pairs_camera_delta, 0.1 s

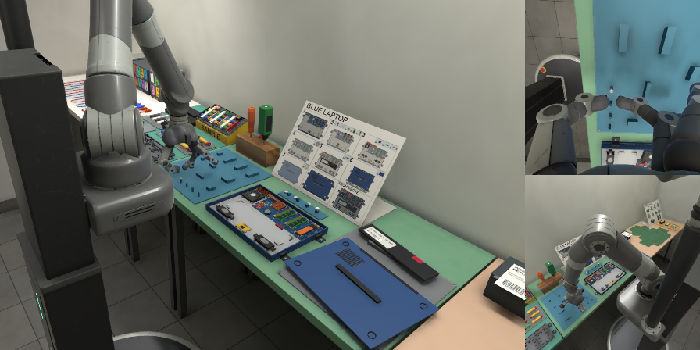R -282 -18 1457, -5 88 47, 77 -27 58, 10, tips 0 -18 158, 30 124 157, 0 16 160, -30 122 159. Base. Camera 737, 5 -88 -47

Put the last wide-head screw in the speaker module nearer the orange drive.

position x=-1 y=+8 z=+4 rotation rx=+0.1 ry=-0.1 rz=+0.0 grip=+1 thumb thumb_x=+0 thumb_y=+0 thumb_z=+1 index index_x=+0 index_y=+0 index_z=+0 middle middle_x=+0 middle_y=+0 middle_z=+0 ring ring_x=+0 ring_y=+4 ring_z=-3
